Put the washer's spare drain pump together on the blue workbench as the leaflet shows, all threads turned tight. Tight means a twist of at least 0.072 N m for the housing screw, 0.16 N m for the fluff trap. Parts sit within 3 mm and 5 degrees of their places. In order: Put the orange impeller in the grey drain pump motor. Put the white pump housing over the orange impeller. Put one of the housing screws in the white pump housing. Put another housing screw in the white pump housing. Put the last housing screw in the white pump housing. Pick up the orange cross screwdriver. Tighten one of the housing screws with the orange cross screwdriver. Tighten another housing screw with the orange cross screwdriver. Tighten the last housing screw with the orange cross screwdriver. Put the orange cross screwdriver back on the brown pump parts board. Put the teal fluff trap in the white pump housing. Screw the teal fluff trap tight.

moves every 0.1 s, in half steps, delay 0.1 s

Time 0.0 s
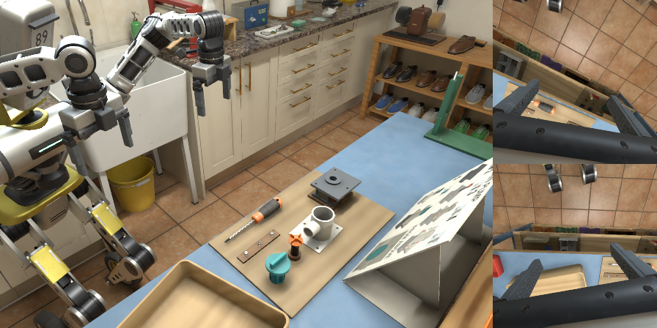C536 R423605399500600500554500584110e356565378 L476611469500600500554500584110e433574524

hold
R500496500 L500496500
R500486500e500486500 L500486500e500486500
R500474500e500472500 L500474500e500472500
R500462500e500462500 L500462500e500462500
R500452500e500460502 L500452500e500458498
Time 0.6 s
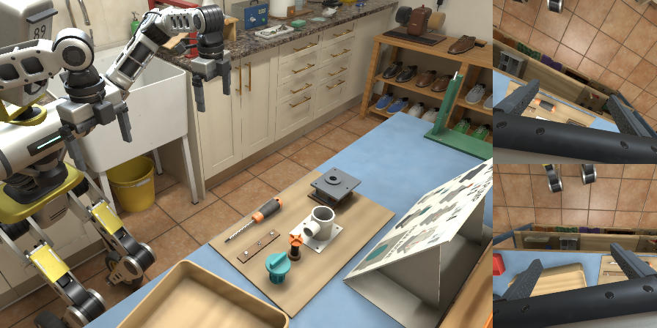C536 R423600399500600500554500584110e356560378 L476605469500600500554500584110e433569523

R500448500e501458504 L500448500e499456496
R500454500e500458502 L500454500e500458498
R500458500e500458500 L500458500e500458500
R500460500e500458498 L500460500e500458500
R500460500e500458498 L500460500e500458500
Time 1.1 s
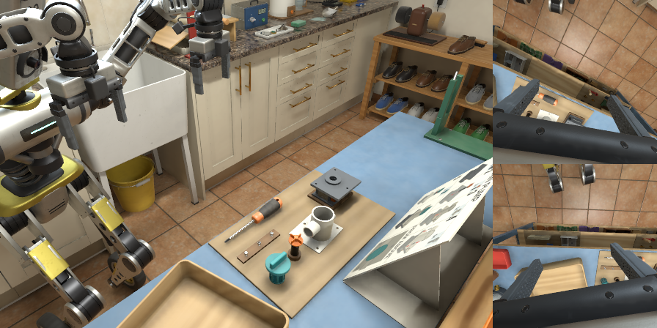C536 R423588399500600500554500584110e356550379 L476594469500600500554500584110e433560523

R500460500e500458500 L500460500e500458500
R500460500e500458500 L500460500e500458500
R500458500e500458500 L500458500e500458500
R500458500e500458500 L500458500e500458500
R500458500e500458500 L500458500e500458500
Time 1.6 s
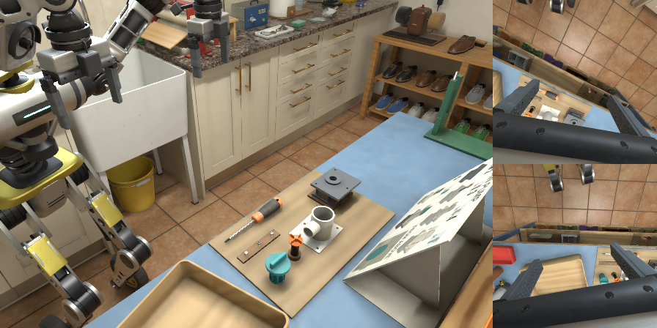C536 R423577399500600500554500584110e356539379 L476582469500600500554500584110e433548523

R500458500e500458500 L500460500e500458500
R500464500e500458498 L500464500e500460502
R500474500e499462496 L500474500e503466506
R500488500e499478496 Le503482504
L500498500
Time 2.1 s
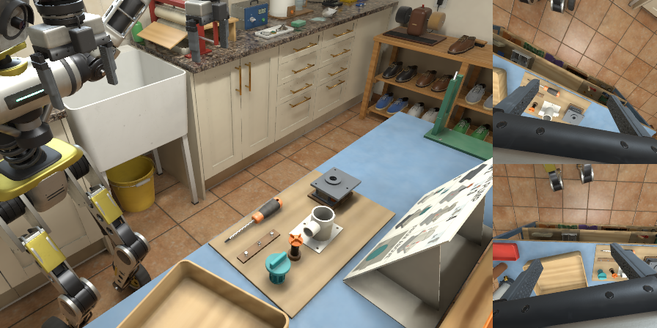C536 R423568399500600500554500584110e356528378 L476573469500600500554500584110e433538523

hold
hold
hold
hold
B500500505
B500500516
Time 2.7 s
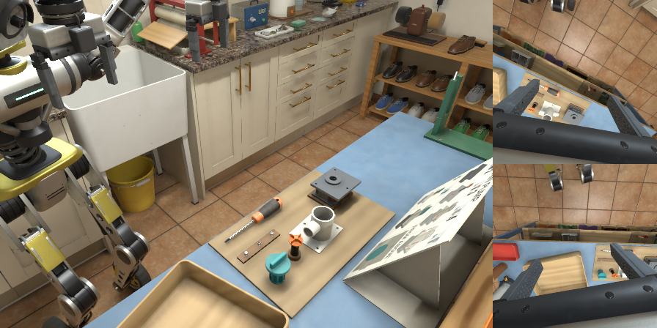C536 R423568400500600500554500584110e356527378 L476574469500600500554500584110e433537524

B500500529
L501500504 B500500542
R502500502 B500500553
B500500562
B500500569
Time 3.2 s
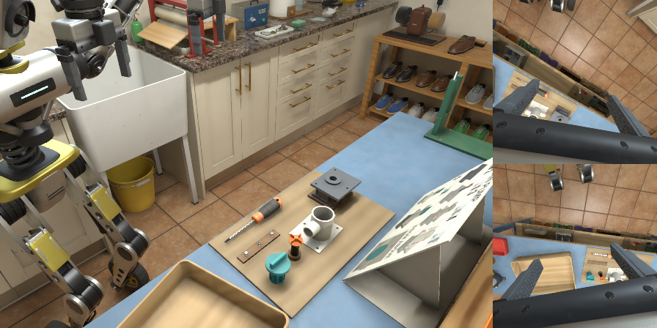C536 R432568412500600500541500591110e370527382 L474574488500600500541500591110e421537538

R500500502 L500500502 B500500573
B500500576
B500500576
B500500573
B500500567
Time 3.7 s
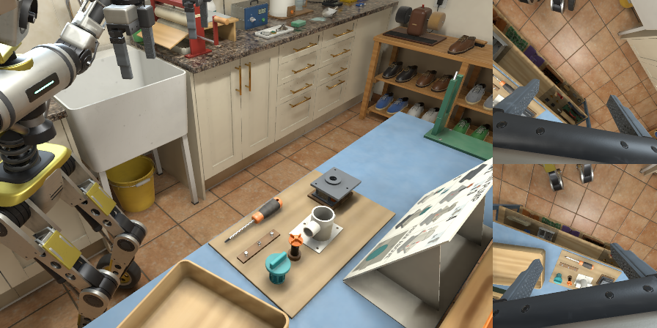C536 R442568438500600500514500599110e391527392 L461574523500600500514500599110e396537557

B500500560
B500500551
L501498498 B500500540
R499500497 B500500527
L502500496 B500500514
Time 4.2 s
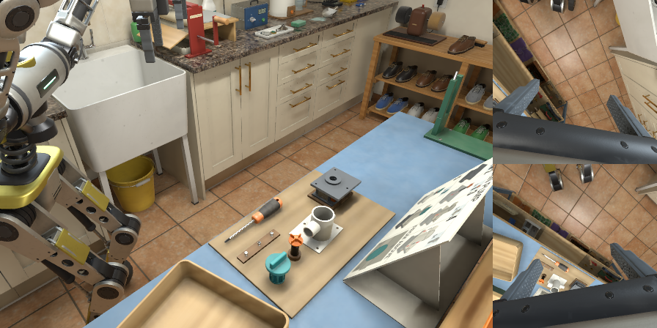C536 R444568457500600500496500600110e401527401 L448574544500600500496500600110e381537564

R502498496 B504500503
B513500499
B526500499
B539500500
B550500500
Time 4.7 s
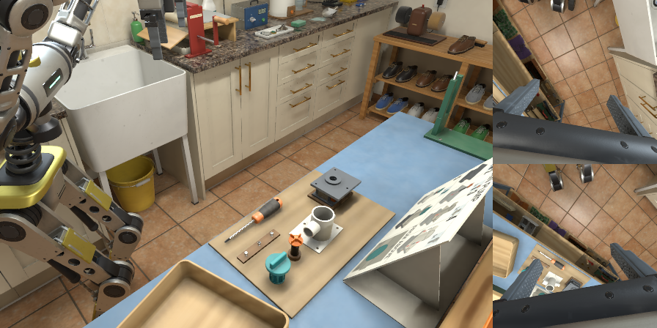C536 R451568459500600500494500600110e412527402 L453573546501600500494500600110e389537565

B557500500
B562500499
B563500499
B562500499
B558500500
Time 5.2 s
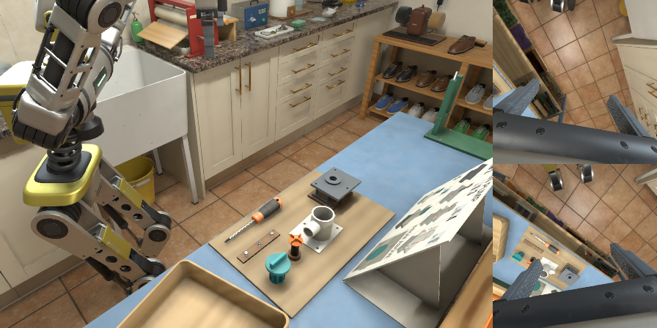C536 R484568461500600500494500600110e445527404 L486574548500600500494500600110e422537567

B551500500
B541500500
B530500500
B518500500
B506500498
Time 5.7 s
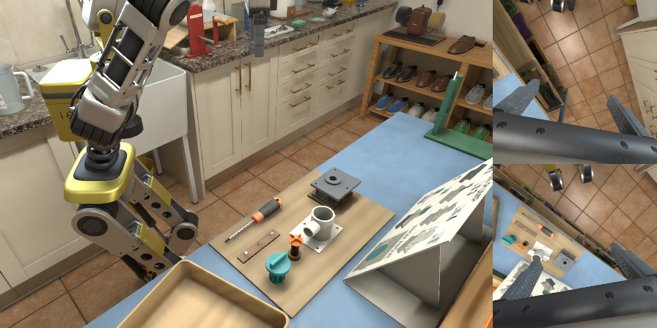C536 R506568462500600500494500600110e464527405 L508574549500600500494500600110e440537568

B499500492
B498500482
B500500471
R504502497 L504502497 B501500461
L503500497 B501500452
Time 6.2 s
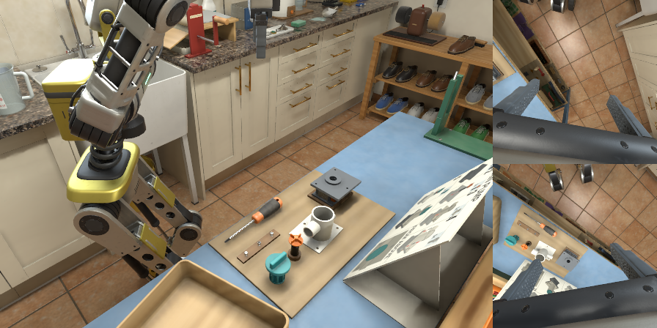C536 R506568457500600500499500600110e462527403 L513573544500600500499500600110e447537566

B501500444
R498500499 B500500437
L501500498 B500500431
B500500426
B500500422
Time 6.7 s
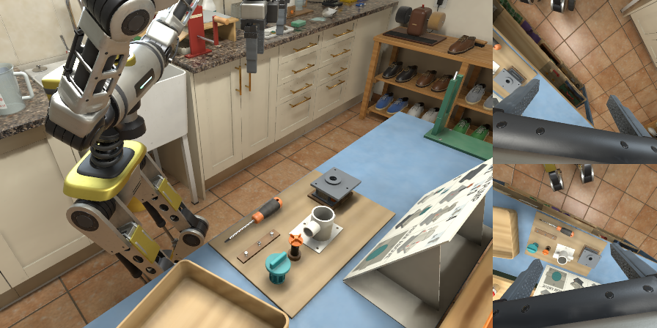C536 R503568436500600500520500598110e447527392 L528574519500600500520500598110e468537555

R500500498 B500500420
L500500500 B500500420
B500500421
B500500423
B500500427
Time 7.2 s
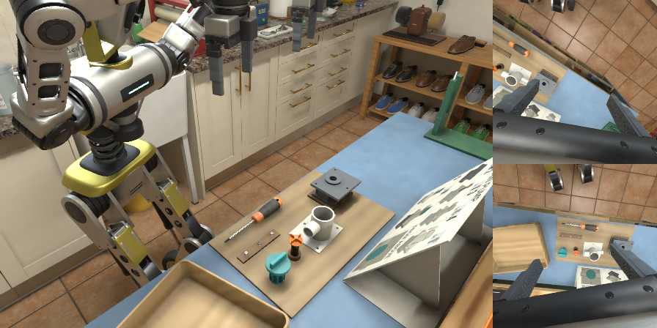C536 R488568406500600500551500586110e419527382 L539573477500600500551500586110e496537527

B500500433
B500500439
B500500446
R501500502 L501500502 B500500454
B500500464
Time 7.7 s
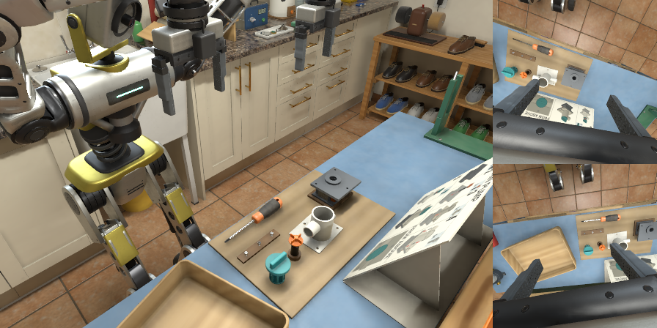C536 R472568388500600500569500572110e401527381 L538573445500600500569500572110e507537506

B500500474
L501500502 B500500485
R503500501 L502500504
hold
R501500502
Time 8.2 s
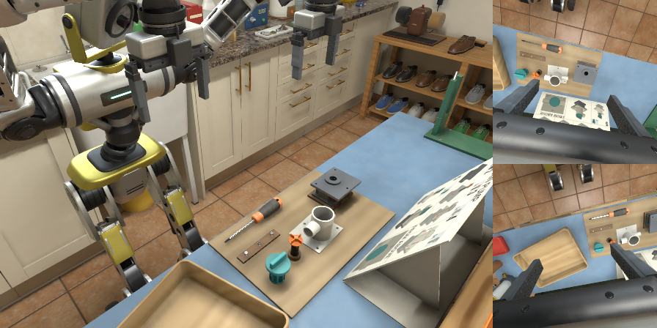C536 R467568384500600500574500567110e397527382 L536573437500600500574500567110e509537502

hold
L497500499
hold
hold
hold
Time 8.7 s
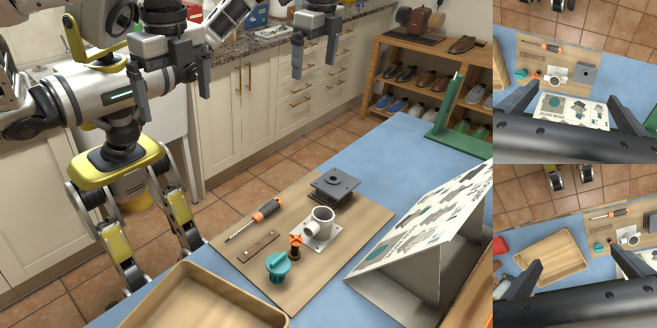C536 R467568385500600500574500567110e397527382 L536573437500600500574500567110e509537502

hold
L502500504
L504498509497498499500
L506496515497496499500
L509496520497496497500e492496521
L511496526495496498500e489496529
L513496529492494497500e491500535
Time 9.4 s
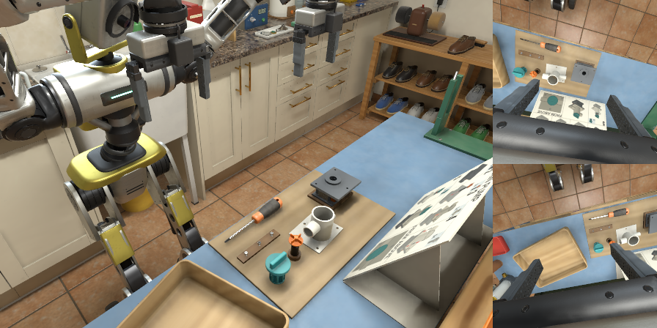C536 R467568384500600500574500567110e397527382 L538573441502600498572501569110e508537507

L515498535492492497500e491504539
L515500539490492498500e488504542
L514500542488494499500e488508547
L513502544488492499500e487512550
L513508544487492499500e486516552
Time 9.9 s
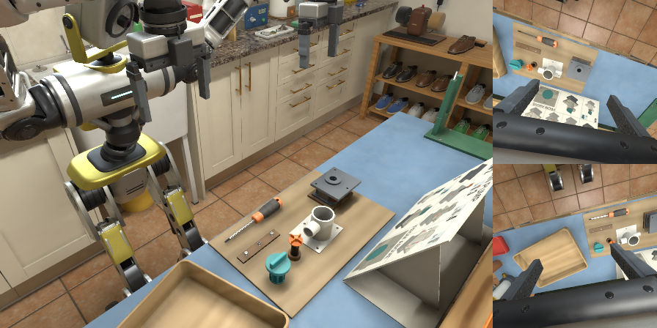C536 R467568385500600500574500567110e397528382 L542572451504599488568506573110e505539519

L511514545486494502500e488520556
L511518543484494503500e488526556
L506522539481494502500e488532556
L501526532482496504500e489538555
L498530525480500504500e492542552
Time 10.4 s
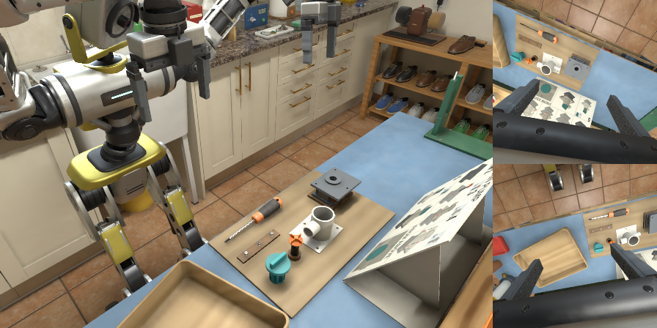C536 R467568385500600500574500567110e397528382 L544576461504597475563517575110e502545531

L495536518478502505500e493548549
L488540508476504506500e495554544
L482540495475506509500e501558537
L477540482475510509500e505562531
L470538472475514507500e510562522
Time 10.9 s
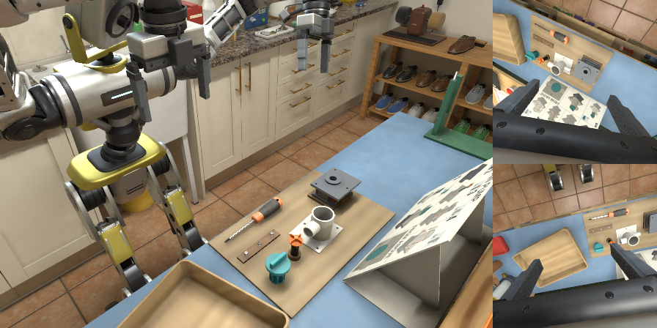C536 R467568385500600500574500567110e397527382 L541587464496588453564539567110e502562545

L463534462475516507500e514566516
L471522460479508512500e525568502
L493506470488492523500e539576485
L509494476496482530500e552580468
L512488473501478532500
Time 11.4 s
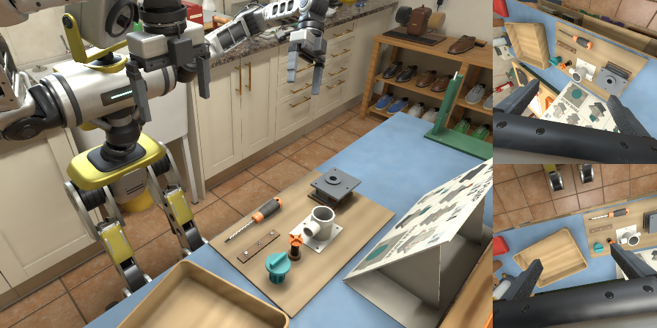C536 R467568385500600500574500567110e397528382 L536593456484577438559558556110e510581544

L508484464505480531500e557558437
Re499498498 L503480457509482529500e556544425
L499476448513486525500e554526415
L490490434518494516500e550510406
L484510420522504505500e544496402
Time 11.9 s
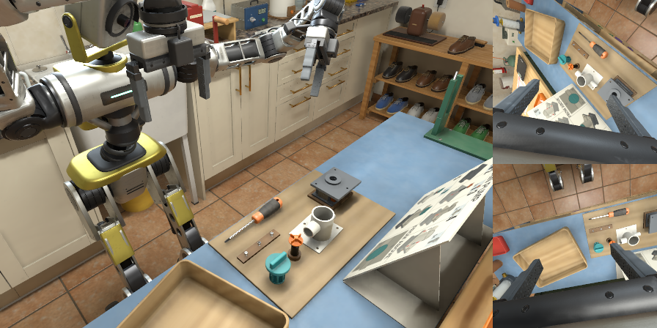C536 R467568385500600500574500567110e397527381 L537588444474576441533565569110e524591522

L477518414526508499500e535484401
Re502498499 L472512416529508491500e526470401
L471514425527510486500e516462412
L475530439523516483500e508468429
L481544452521520482500e502476451
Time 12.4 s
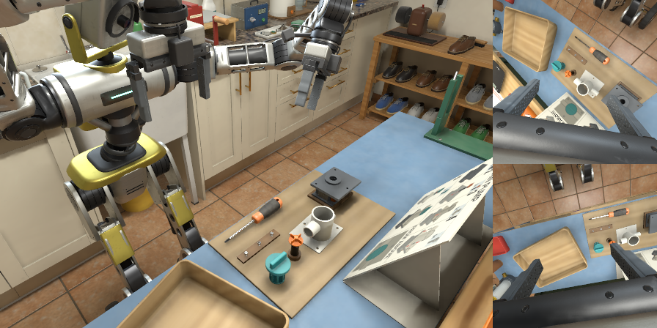C536 R467568384500600500574500567110e397528381 L530592423474590464542544580110e530584498

L485546461518522481500e500478456
L487542466516522482500e498478461
L491540471515520485500e497480464
L495534478515516485500e496480467
L497530484515514485500e495478474
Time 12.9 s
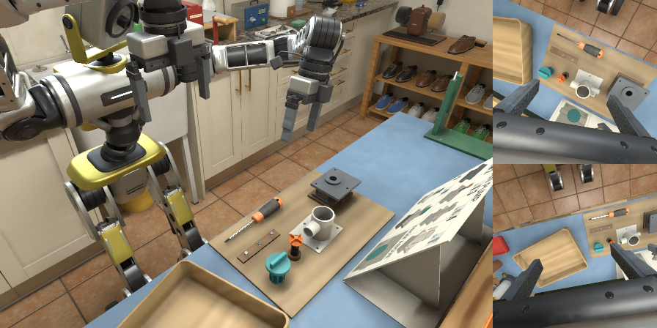C536 R467568385500600500574500567110e397527381 L527604413484597484562522575110e529578487

L499528487513514485500e495480474
L500522489511512486500e495482478
L500520491510510489500e495484483
L502514495509508490500e495486485
L503512497508506492500e496492486
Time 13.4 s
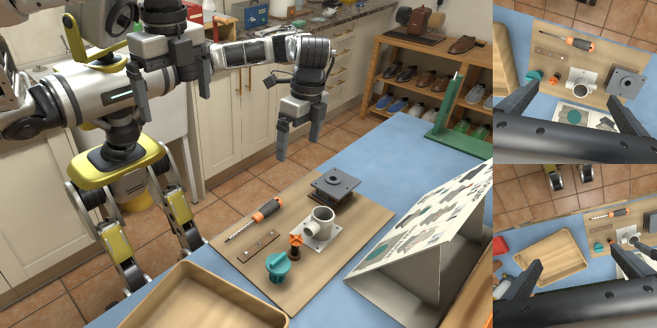C536 R467568385500600500574500567110e397527381 L526610410496600496572506569110e528573482

L501508497506506493500e496490491
L501506497
hold
L500502500500500500500
L500500500
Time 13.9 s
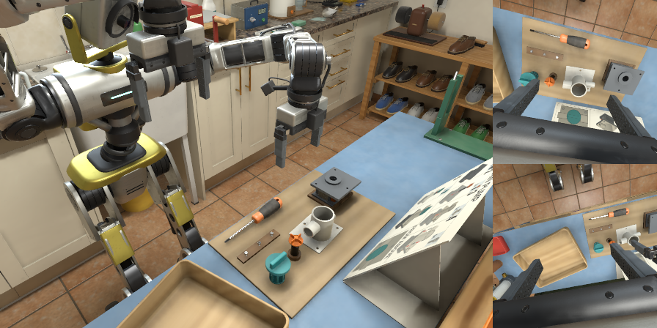C536 R467568385500600500574500567110e397528381 L527612410500600500574500567110e527572480

hold
hold
R494510496500506500500 L499508494
R485524491500516500460 L500522485500500500460
R470542483500530500460 L498542470500500500460
R456560476500542500470 L496558456500500500460
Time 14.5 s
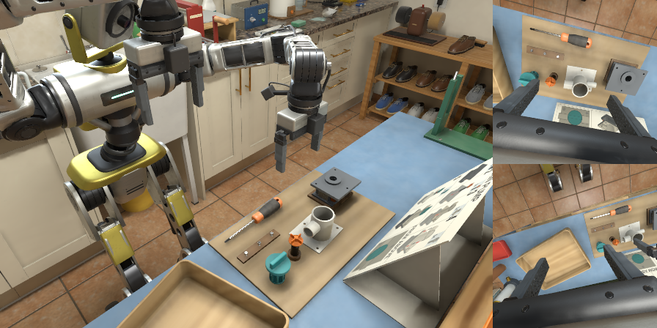C536 R464573383500600500582500558070e393527379 L527617406500600500574500567080e527574477

R447574469500550500500e443508464 L495570445500500500480
R442582467500556500500e442522453 L495578439
R440586468500558500500e442530449 L494584437
R440586468500560500500e445536450 L495582439
R441584465500560500500e446542452 L495572450499500498500
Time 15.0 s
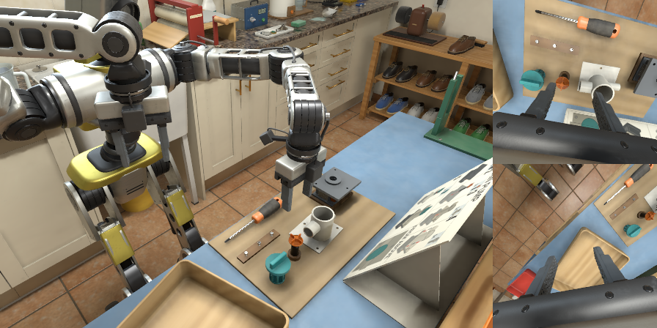C536 R449595374500600500599500510059e377533368 L525637390499600500574500567060e524583462

R442584467500558500500e446554447 L497560460
R440586468500558500500e448558451 L499542474
R440586468500560500500e446564456 L501526487
R440584468500560500500e444576457 L500510496
R442582467500558500500e442582462
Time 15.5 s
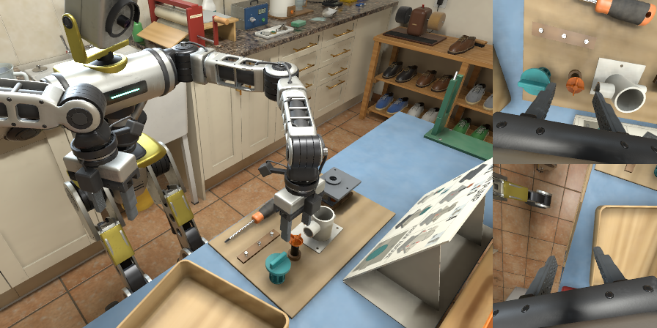C536 R434616366500600500592500461059e365546357 L525648384500600500574500567060e521588456

R447578469500554500500e448578473
R453568473501546502500e452570482
R465548481500534500500e465552491
R477530488500522500500e476536495
R489514496e490518498
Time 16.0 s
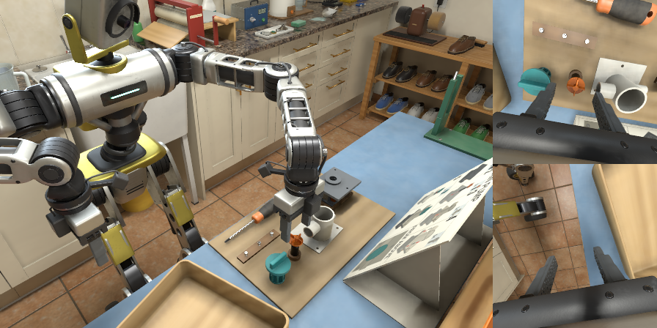C536 R421634359500600500568500426059e351567350 L525647384500600500574500567060e521588456

Re497506499
hold
hold
R500500500500502500500 L500502500
L502508499
L504516500
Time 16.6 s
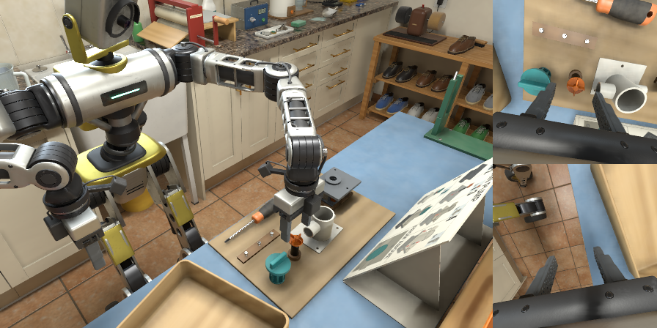C536 R421634359500600500567500425059e350568350 L525648384500600500574500567060e521588456

L503524501500498500500
L503528501
L503528501
L502522499
L500514500
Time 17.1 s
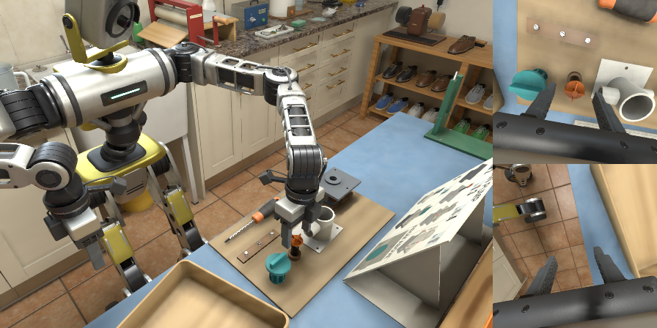C536 R421634359500600500567500425059e350568350 L525654384500600500574500567060e520592456

L500508500
hold
hold
L499500498500500500460
L499500498500500500460
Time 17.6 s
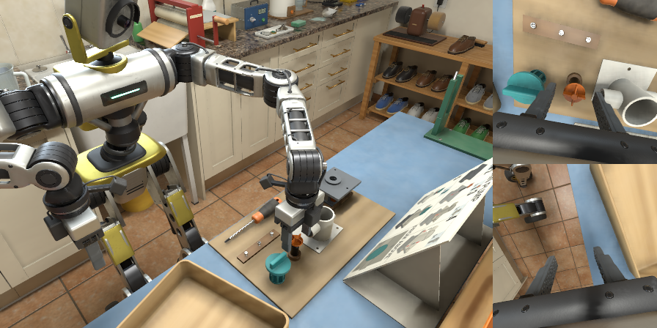C536 R421634359500600500567500425059e350568350 L526656384500600500574500568059e520592456

L500500500500500500460
L500500500500500500490
L500500500500500500490
L500500500500500500490
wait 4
L500492500
L500480500
L500454500
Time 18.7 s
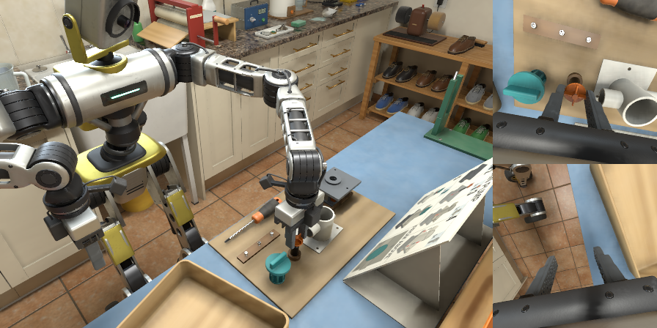C536 R421635359500600500567500425059e350568350 L526655384500600500574500567033e520592456

Re500500500 L501434502e502462504
L505422511
L513424525
L527442547
L539464568
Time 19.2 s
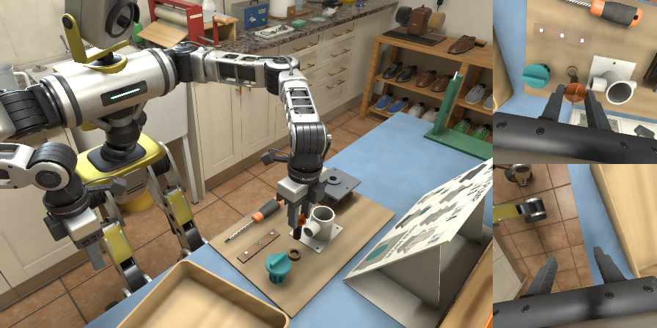C536 R421635359500600500567500425059e350568350 L528637388501600499574500567033e523583462

L549480586
L555490594e526490587
L556496597
L556496596
L556494596
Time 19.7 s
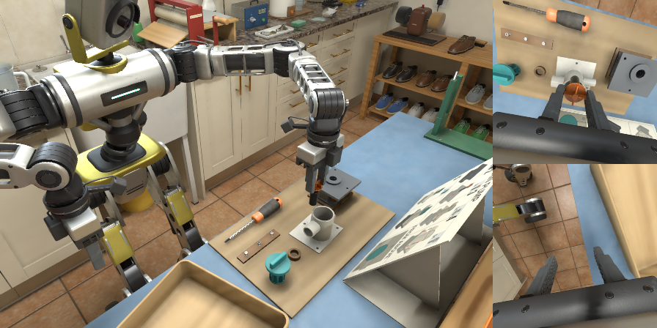C536 R421635359500600500567500425059e350568350 L541633412500600499574500567033e530582485

L555496594
L547500582
L538506566
L523506542
L512506523
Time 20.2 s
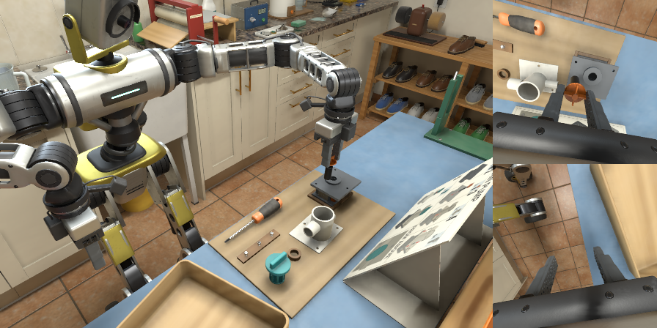C536 R421634359500600500567500425059e350568350 L554633433500600500574500567033e530584501

hold
L503502501
hold
hold
L503500503
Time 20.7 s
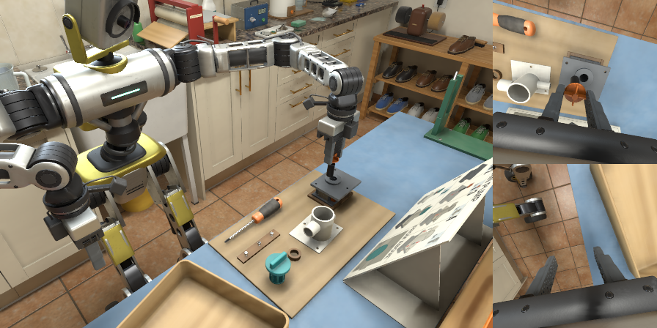C536 R421634359500600500567500425059e350568350 L555634435500600500574500567033e530584502

L508502508
L515506513
L516512517502500499500
L513516514
L510520509e499498503
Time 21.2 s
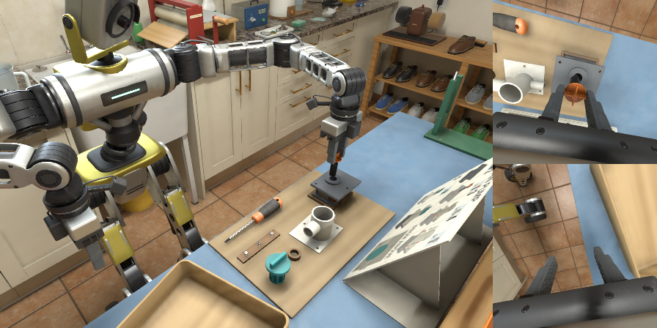C536 R421634359500600500567500425059e350568350 L558636438501600501574499567033e529585504

L506520504
L503516501
L500512500
L500508500
L500504500
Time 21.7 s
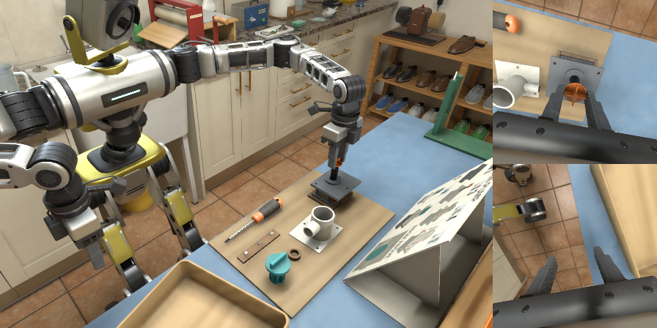C536 R421634359500600500567500425059e350568350 L559641438501600501574499567033e529585504

hold
hold
L500506500
L500516500
L500530500
L500540500
